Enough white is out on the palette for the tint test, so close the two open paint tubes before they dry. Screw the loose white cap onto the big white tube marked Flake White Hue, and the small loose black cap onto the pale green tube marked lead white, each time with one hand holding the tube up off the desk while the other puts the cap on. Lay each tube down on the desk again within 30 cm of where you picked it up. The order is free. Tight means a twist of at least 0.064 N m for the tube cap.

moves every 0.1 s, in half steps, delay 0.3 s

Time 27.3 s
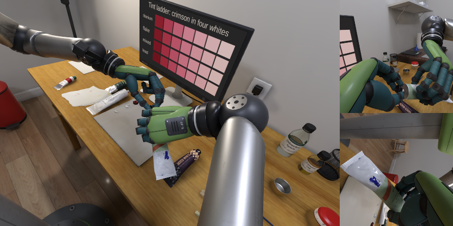C543 R503582320479570568407507465030t513525624i522571625m505571625r488568622l472569609e508560223 L499572335545568443412542480008t514464624i524441625m506442624r490457556l478458551e380566396

L500504500486504498500
L502502499488502499500
L502500499493502499500
hold
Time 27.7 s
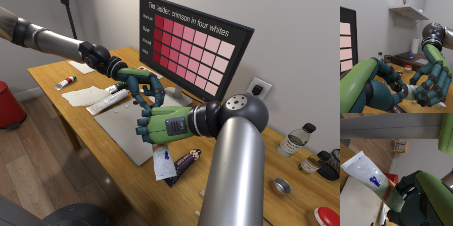C543 R503582320479570568407507465030t513525624i521571625m505571625r488568622l472569609e508560223 L500573335543558431411541479006t514463624i524441625m506443624r490457556l478458551e380561400

hold
hold
L499498503
L497496508
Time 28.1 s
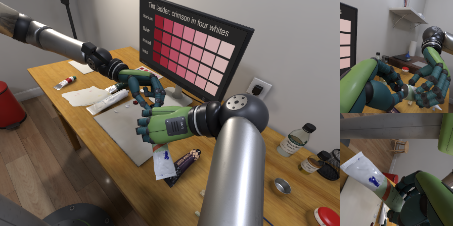C543 R503582320479570568407507465030t513525624i521571625m505571625r488568622l472569609e508560223 L500573335543554428411541478006t514463624i524441625m506443624r490457556l478458551e381559401

L494494516
L492490521
L490490529506500504500
L489490536512502507500
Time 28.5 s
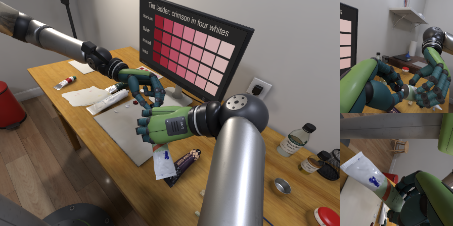C543 R503582320479570568407507465030t513525624i521571625m505571625r488568622l472569609e508560223 L499573336543554428411541478006t514463624i524441625m506443624r490457556l478458551e380558401

L489496536520502510500
L490502534529502515500
L490512529534502515500
R500500500 L490518531534502515500
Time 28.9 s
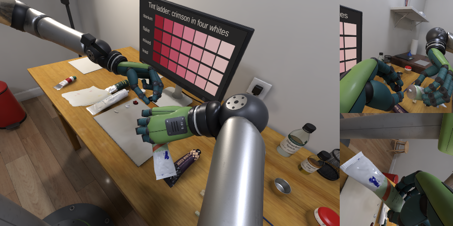C543 R503582320479570568407507465030t513525624i521571625m505571625r488568622l472569609e508560223 L497571342541558430410539480006t514463624i524441625m506443624r490457556l478458551e379549407

R500504500500502500500 L490524531532502516500
R497508499 L490530531533502518500
R497512499503504501500 L490536531535502517500
R497516499504504505500 L490540529534504515500
